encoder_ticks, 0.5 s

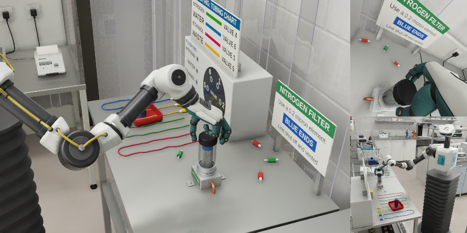R joints 22 44 92 15 -90 47, 480 -556 162, -1 -1 -100, 62 -78 1, 65, tips 15 7 124, 24 87 125, 6 87 125, -10 40 64, -22 39 59. Torso joints 447. Base. Camera -371 -1217 865, 63 59 -51, 68 -73 0
2298,2547,3099,2216,1029,2582,65,15,7,124,24,87,125,6,87,125,-10,40,64,-22,39,59,447,0,0,2048

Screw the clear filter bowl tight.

2226,2757,3055,2783,1276,1998,65,14,7,124,24,87,125,6,87,125,-10,40,66,-21,39,60,447,0,0,2048
